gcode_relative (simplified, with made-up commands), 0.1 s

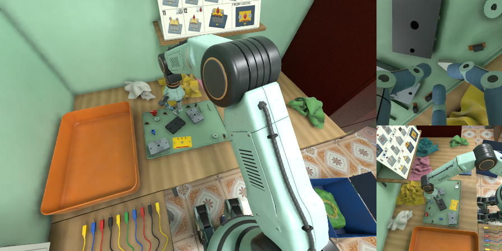R 543 170 64, -1 -1 -100, 95 31 -2, 23, tips 0 -20 147, 17 10 146, -17 10 146. Base. Camera 47 197 633, 55 -10 -83, -18 -98 0

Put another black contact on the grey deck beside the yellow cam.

G91 G1 X8.4 Y14.5 Z-3.2 A-0.1 B-0.3 C2.6 S23.7
